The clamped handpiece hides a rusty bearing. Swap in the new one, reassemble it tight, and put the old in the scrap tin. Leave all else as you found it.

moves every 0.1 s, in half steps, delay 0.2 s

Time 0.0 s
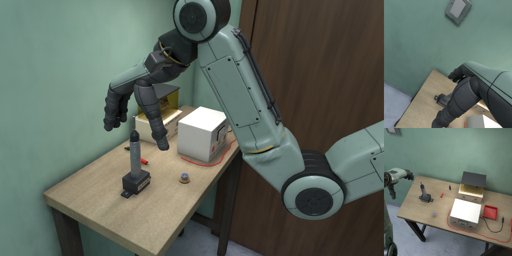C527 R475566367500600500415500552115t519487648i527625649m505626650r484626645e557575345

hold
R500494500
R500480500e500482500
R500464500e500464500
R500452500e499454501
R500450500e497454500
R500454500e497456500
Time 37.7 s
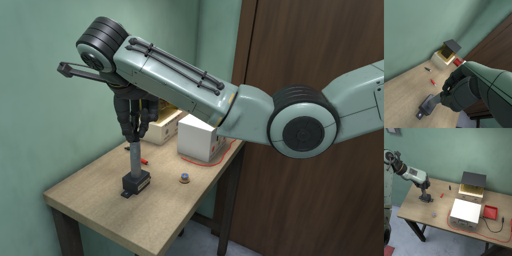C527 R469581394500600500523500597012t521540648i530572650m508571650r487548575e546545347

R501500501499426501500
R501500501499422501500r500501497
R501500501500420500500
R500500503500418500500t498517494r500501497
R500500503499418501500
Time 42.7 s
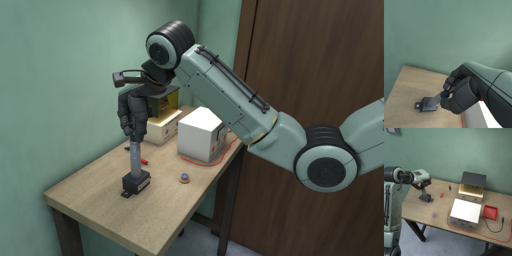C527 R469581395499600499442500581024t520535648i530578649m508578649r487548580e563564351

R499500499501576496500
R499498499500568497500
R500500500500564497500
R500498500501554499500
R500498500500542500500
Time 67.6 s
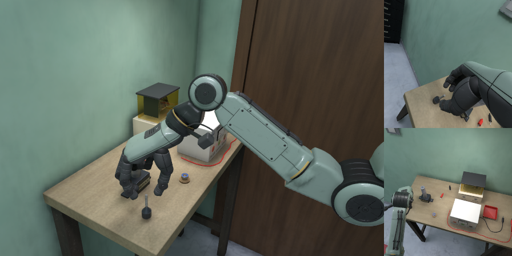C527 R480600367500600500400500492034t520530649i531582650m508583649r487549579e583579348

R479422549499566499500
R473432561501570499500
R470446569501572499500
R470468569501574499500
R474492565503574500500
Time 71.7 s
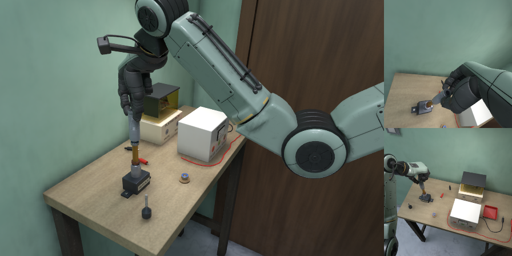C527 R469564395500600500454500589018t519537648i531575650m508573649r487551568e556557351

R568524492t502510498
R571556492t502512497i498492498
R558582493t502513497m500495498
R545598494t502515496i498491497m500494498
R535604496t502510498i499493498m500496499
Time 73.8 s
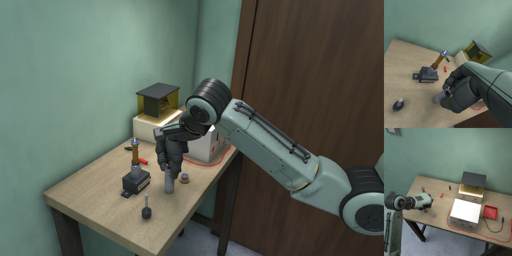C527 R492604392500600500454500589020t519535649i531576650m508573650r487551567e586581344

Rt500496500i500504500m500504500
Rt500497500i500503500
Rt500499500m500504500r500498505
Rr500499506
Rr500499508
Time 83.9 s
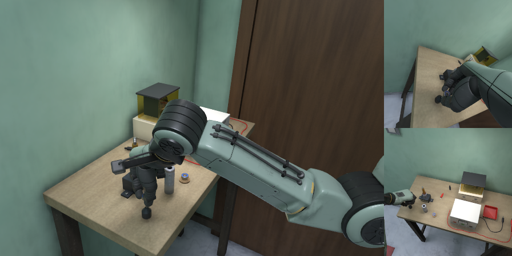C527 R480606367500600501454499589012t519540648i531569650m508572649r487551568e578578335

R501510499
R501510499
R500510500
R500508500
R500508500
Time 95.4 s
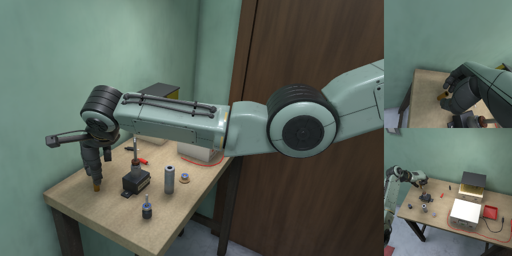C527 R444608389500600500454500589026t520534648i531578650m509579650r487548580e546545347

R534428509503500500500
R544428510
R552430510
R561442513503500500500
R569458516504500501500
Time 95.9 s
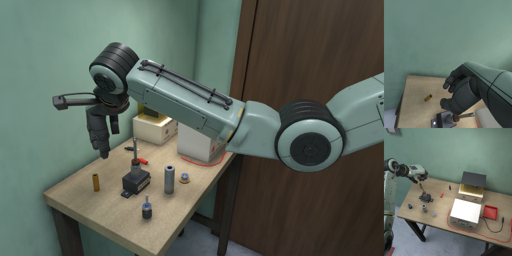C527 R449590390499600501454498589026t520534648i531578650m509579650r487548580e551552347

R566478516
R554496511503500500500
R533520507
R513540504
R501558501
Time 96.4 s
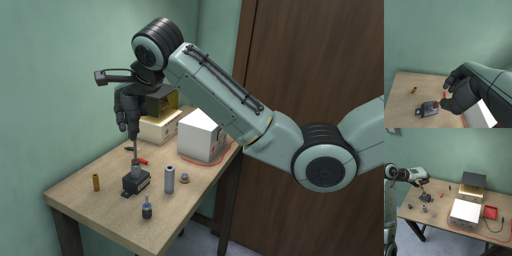C527 R467578394497600504453495588026t520534648i531578650m509579650r487548580e561563348

R500572500
R500570500
R501564501
R500546500
R500526500
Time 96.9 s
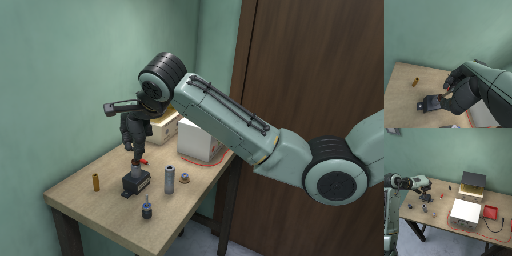C527 R469594394498600504453495588026t520534648i531578650m509579650r487548580e567568347

R500510500
R500502500
hold
hold
Rt500501500i500498500m500498500
Rt500504500i500496500m500495500
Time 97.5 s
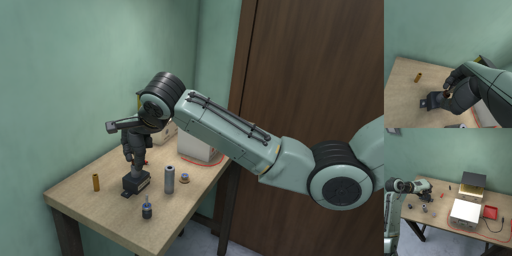C527 R469601394497600504454495588026t520534648i531578650m509579650r487548580e568570346

hold
Ri500496500m500495500
Rt500503500i500496500m500495500
Ri500496500m499500500
Rt500503500i500501500
Rt500509498i499496499m499494498r500500499
Rt502521493i498490496m500488495r500500496
Ri498488496m500488495
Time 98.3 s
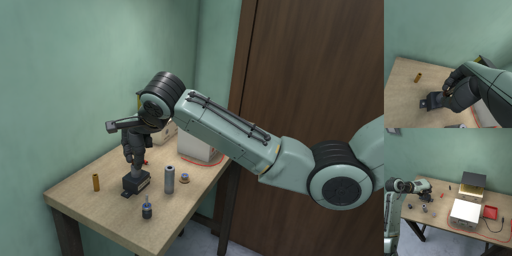C527 R469601394497600504454495588016t520538648i531573650m508574650r487548580e568570346

Rt502523491i498487495m499487494r500500496
Ri498489496r500500497
Rr500500497
Rr500500497
Rr500501497
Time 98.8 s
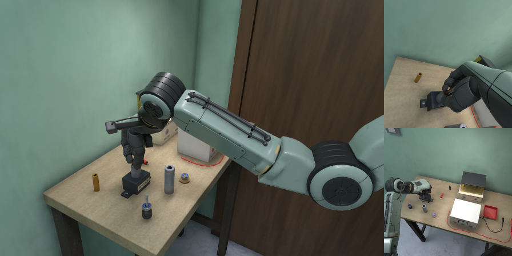C527 R469601394497600504453495588010t520541648i531571649m507571649r487548575e569570346

hold
Rr500501497
hold
R501498501
R501496501r500501498
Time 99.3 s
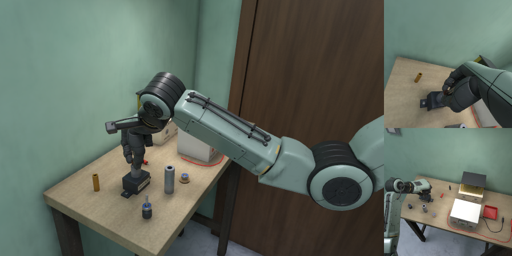C527 R469601394497600504453495588010t520542648i531571649m507571649r487549571e569570346

Rt502524491i497488496m500487494
R501494501t502527489i497486495m500486493r500502499
R501492501t503531486i497484494m500484492
R501486501t503532485i497483493m500483491
R501480501
R500476500501502501500
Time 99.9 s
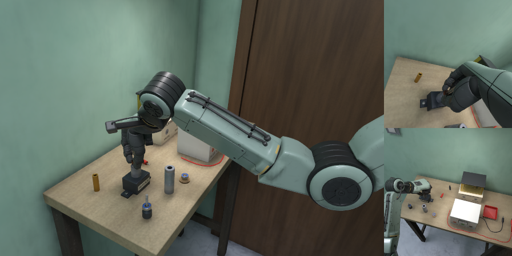C527 R469601394498600504453495588010t520542648i531571649m507571649r487551568e569570346

R500472500
R500464500
R500466500
R500470500
R501474501
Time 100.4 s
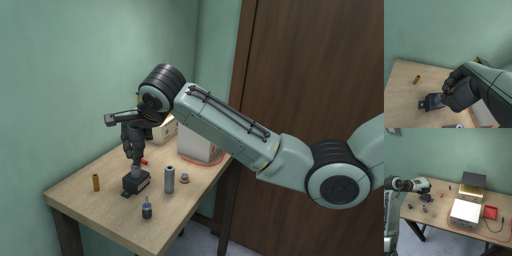C527 R469596394497600505454495589010t521542647i532570649m508571649r487552568e567569347

R501480501
hold
hold
R500492500
hold
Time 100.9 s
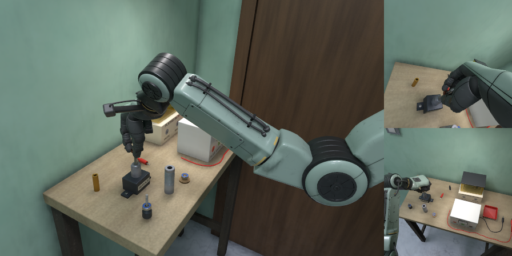C527 R469592394497600505454495589010t521542647i532570649m508571649r487552568e566568347

hold
R500484500
R500474500
R501470501
R501470501
R500470500
R500472500
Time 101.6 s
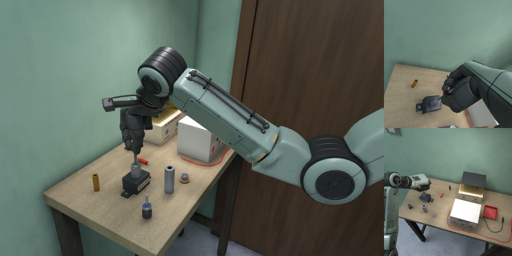C527 R469589394497600505454495589010t521542647i532570649m508571649r487552568e565567347

R503480500
hold
hold
R500504500
Rt502531486
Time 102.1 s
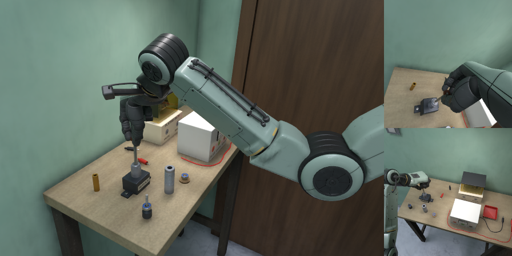C527 R469584394497600505454494589009t521542647i532570649m508571649r487552568e564566347

hold
Rt501529488i496486495m499484493r500500499
Rt500524491i497489496m500487494
Rt500520493i497490497m500488495
Rt500517494i498491497m500489495
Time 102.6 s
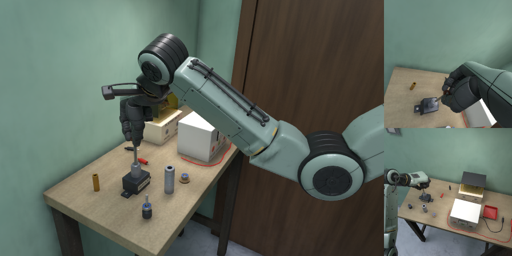C527 R469584394497600505454494589010t520542647i531570649m507571649r487552567e564566347

Rt500516494i498492497m499490495
R500496500t500515495i498493497m500491496
R500492500t500514495
R500482500t500514496i498494498m500492497
R501472501t500514496
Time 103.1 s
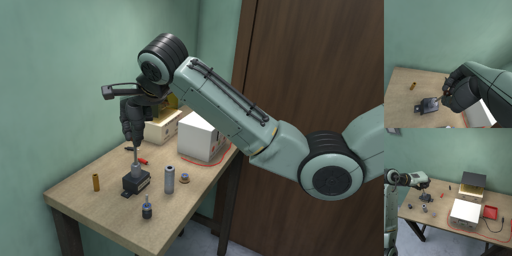C527 R469584394497600505454495589011t519540648i531570649m508571649r487551567e564566348

R503470506i499495498
R506480514499500499500t500511497i499496499m500494497
R517486540494500500500t500508498i499497499m500495498
R528490568492500503500
R537494588490500504500
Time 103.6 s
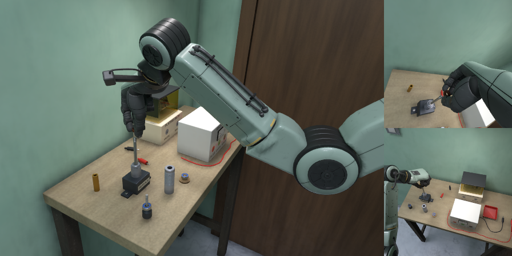C527 R470578397498600504454496589012t519540648i531571649m508572650r487551567e562564349

R541498598489500506500
R542498602489500506500
R544500601489500503500t501510497m500494497
R544500598492500503500t501512496i499496498m500493497
R544502598492500503500t501513496i499495499m500492497
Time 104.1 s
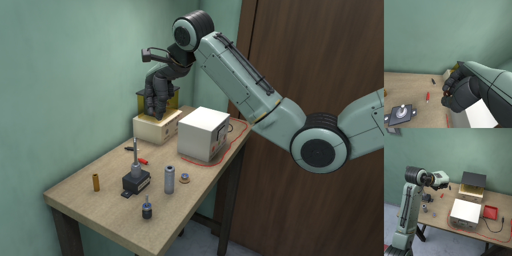C527 R479577419494600495454502589013t519540648i530571649m508572650r487551567e567563363

R544500598494500503500i499494498
R546500598494500503500
R548500596494500503500
R546500598
R546504595499500501500
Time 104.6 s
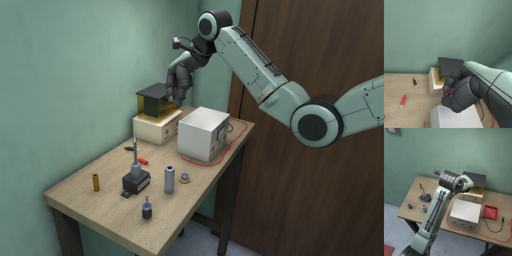C527 R493577448491599486454509588012t519540648i531571649m508572650r487551567e573559380

R546504595499500501500
R548510593
R548520591
R546536584
R542554576500502500500
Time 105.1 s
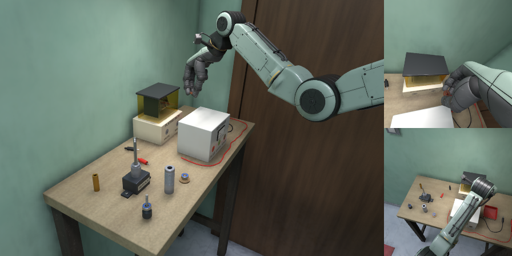C527 R506579475491598483453510588012t519540648i531571649m508572650r487551567e579551395

R534574559
R527586544503502500500
R516584527503502500500
R510570516
R504546507
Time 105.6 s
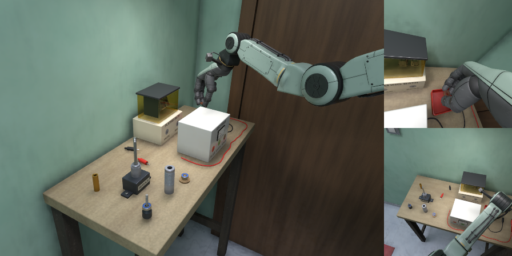C527 R516595491491598483454511588012t519540648i531571649m508572650r487551567e585545404

R501524501
R500510500t501510497i499497499m500493497
Rt500508498i499498499m500494497
hold
hold
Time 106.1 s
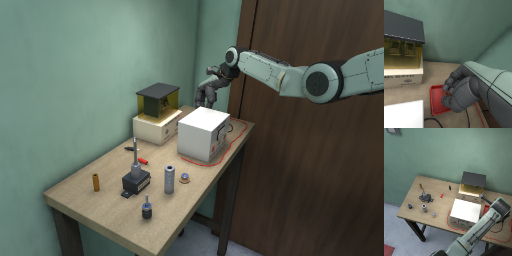C527 R518606494490598483454510588012t519540648i531571649m508572650r487551567e586544405

R503516494t500508498m500495498
R506532492
R506544492
R503544497
R501534499
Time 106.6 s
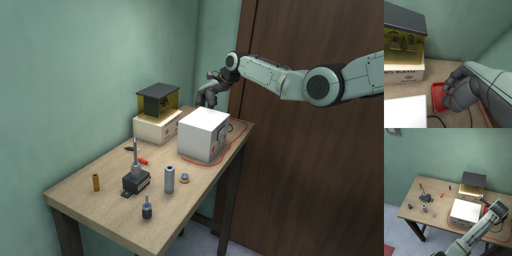C527 R518611493490598484454510588013t520540648i530571649m508571649r487551567e586546404

R500516500
R500506500
hold
hold
Rt500506499i500498500m500496499
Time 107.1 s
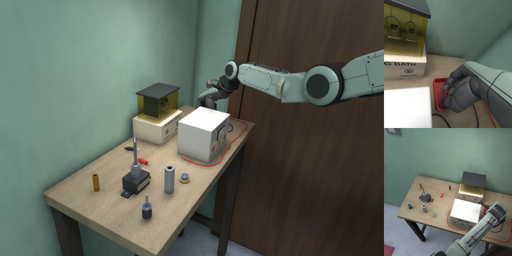C527 R518617492490598484454510588013t520540648i530571649m508571649r487551567e586545404

Rt500502500i500499500m500499500
Rt500499500i500501500m500501500
hold
R500502500i500501500m500501500
Rt500500499i500501500m500501500
Rm500502500
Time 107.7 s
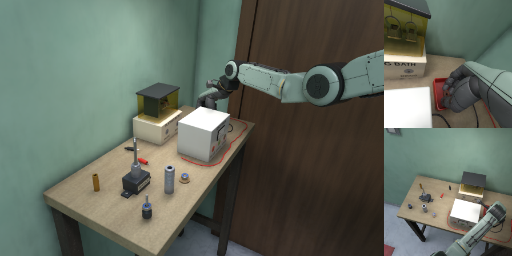C527 R518617492490598484454510588015t519538649i531572649m508572650r487551567e586545404

hold
hold
hold
Rt500498501i500502500m500504501
Rm500505501
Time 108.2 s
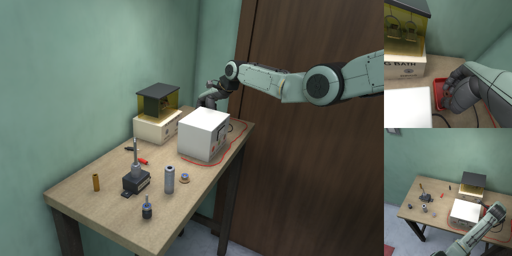C527 R518617492490598484454510588017t519537648i531574649m508573649r487551567e586545404

R500498500t500498500
R499488499504500499500m500504501
R499476499508500494500
R497462494517500489500t500499500i500501500r500498505
R497454494521500487500r500497507
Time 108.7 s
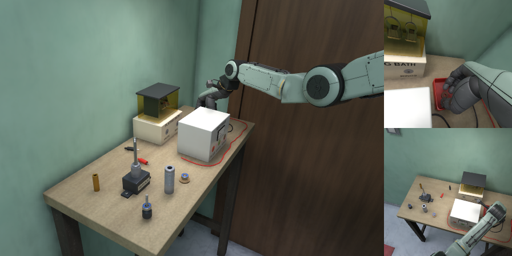C527 R519616492491598485455509589022t519535648i531576649m508578650r487551567e586546403

R499462496518500490500t500499501i500502501r500498509
R499472499511500494500r500499507
R500488500r500500505
Rr500500503
Rr500500502
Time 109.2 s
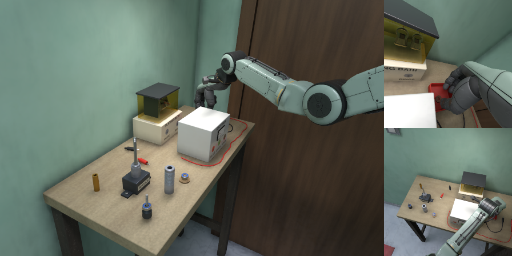C527 R518607492499600500455500589025t519534648i531577650m508579650r487549575e585554396

hold
hold
R501478496
R503452489
R503426477
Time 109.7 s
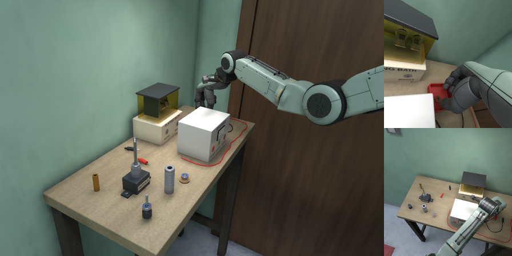C527 R518606492500600500455500589025t519534649i531578650m508579650r487549579e585554396

R503410466
R496412448499498499500
R487424431
R480444415
R475460404
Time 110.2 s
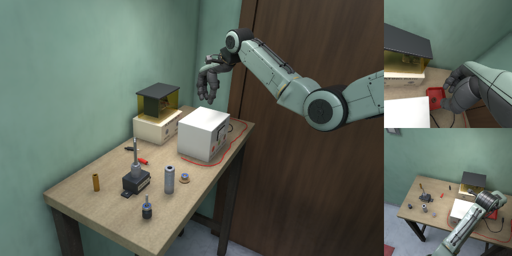C527 R519586484499600501455499589025t519534649i531578650m508579650r487549579e585557393

R473476397
R472488395
R471498394
R469506395
R471516397
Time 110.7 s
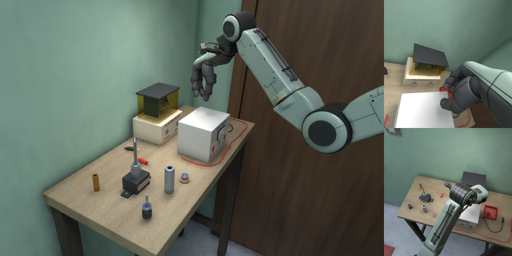C527 R512576458499600501454499589025t519534649i531578650m508579650r487549579e581564381

R473524397
R475536401
R478548407
R482562414
R486572424
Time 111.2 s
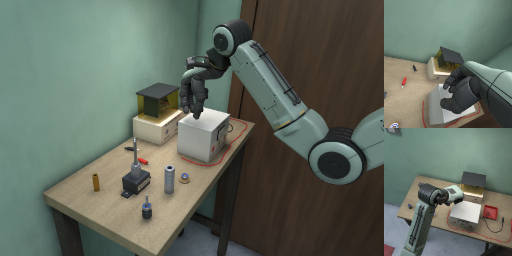C527 R505580433500600501455499589025t519534649i531578650m508579650r487549579e581573365

R492582435
R496588445
R499582456
R501566467
R500544480
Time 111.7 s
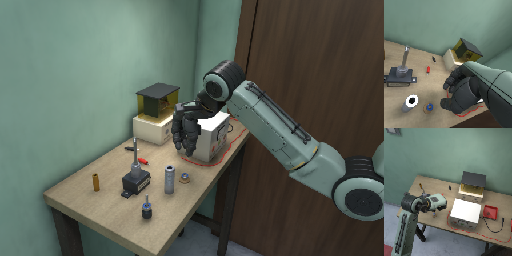C527 R501599411500600500454500589025t519534649i531578650m508579650r487549579e589581351

R500524489
hold
R500502500
hold
hold
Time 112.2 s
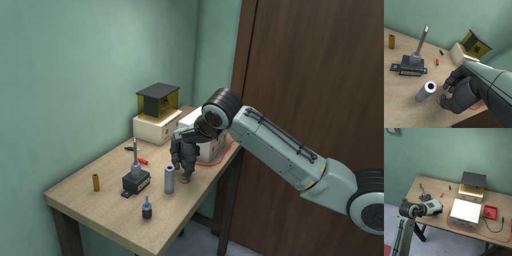C527 R501613405500600500454500589025t519534649i531578650m508579650r487549579e593584347

hold
R503512497
R507526496
R506526497
R501518499
R500510500
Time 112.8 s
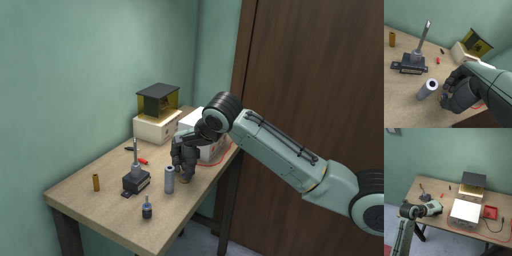C527 R502616404500600500454500589025t519534649i531578650m508579650r487549579e594585347

hold
hold
Rt500503500i500497500m501498500
Rt500506500i500494500m501495500
Ri500493500m500495500
Rt500505500i500493500m500494500
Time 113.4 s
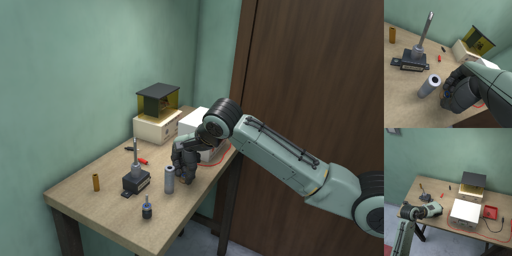C527 R502618404500600500454500589024t519535649i531577650m508579650r487549579e595585346

Rt500500499i500493500m500499500
Rt501508498i499496498m500496498r500500499
Rt502515495i498494497m499493496r500500497
Rt503522493i498493496m499490495r500500496
hold
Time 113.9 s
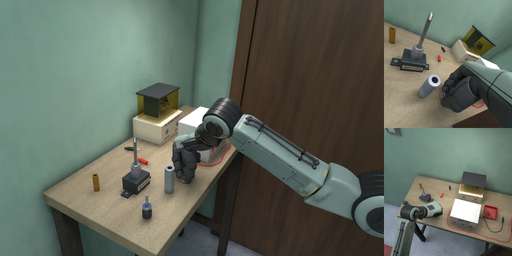C527 R502618404500600500454500589015t519538649i531570650m508574650r487549579e595585346

Rt502519494i499492497r500500497
Rr500500497
Rm500489495r500500497
Rr500501497
R500496500r500501497
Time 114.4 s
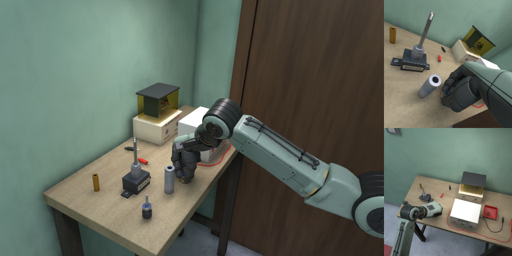C527 R502618404500600500454500589013t519540648i531569650m508575650r487549574e595585346

R500482500
R497464500r500501497
R489446500
R476436499
R462426499m500492497r500502498
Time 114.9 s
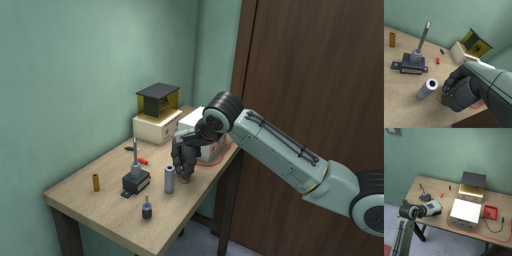C527 R501614404500600500454500589011t519541648i531570650m508572649r487550570e594584347

R452420500
R448418498
R443420494
R439422493
R438430489
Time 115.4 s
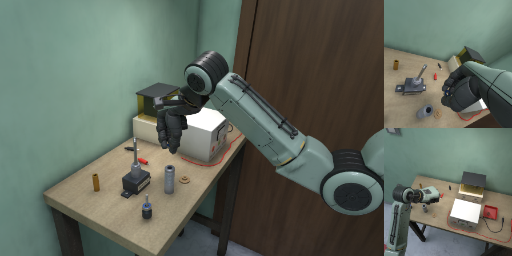C527 R491594404500600500454500589011t519541648i531570650m508573649r487552567e580576351

R438448480
R443470474
R455496469
R466516469
R479518476
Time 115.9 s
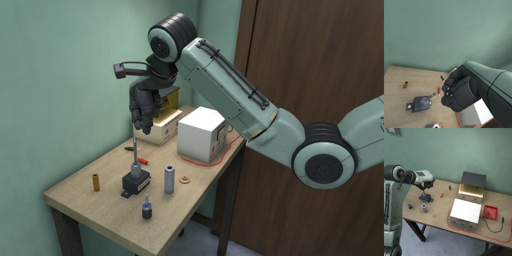C527 R474578400500600500454500589011t519541648i531570650m508573649r487552567e563563352

R490510487
R497506494
hold
R500500500
hold
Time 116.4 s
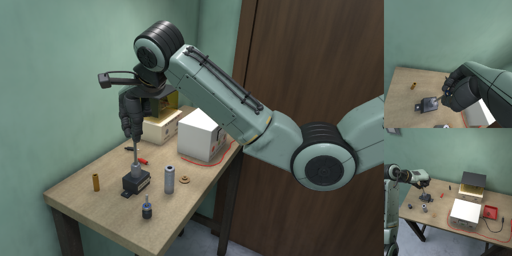C527 R469581394500600500454500589011t519541648i531570650m508573649r487552567e561562349

hold
R500502500
R501506499
R500508497
R500510497
R501510499
R500510500
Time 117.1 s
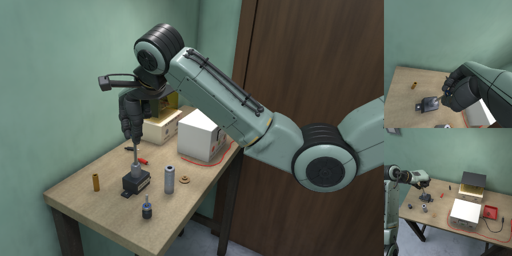C527 R469582394500600500454500589011t519541648i531570650m508573649r487552567e561563349

R500510500
R500510500
R500508500
hold
hold
